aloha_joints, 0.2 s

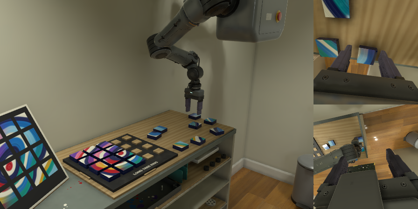R joints 138 33 -116 119 -73 35 172, 407 -157 508, 0 0 -100, 0 -100 0, 94. L joints 56 -1 -103 80 -72 -31 80, 302 -67 59, 0 0 -100, 100 -2 0, 64. Torso joints 737. Base. Camera -545 1195 577, 63 -71 -31, -75 -66 1
[0.985, -0.022, -1.803, 1.404, -1.253, -0.537, 1.390, 0.68, 2.407, 0.576, -2.032, 2.075, -1.269, 0.614, 3.001, 1.00, 0.737, 0.000, 0.000, 0.000]

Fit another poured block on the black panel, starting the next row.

[0.980, -0.084, -1.798, 1.318, -1.245, -0.524, 1.364, 0.68, 2.406, 0.577, -2.031, 2.075, -1.268, 0.613, 3.002, 1.00, 0.737, 0.000, 0.000, 0.000]
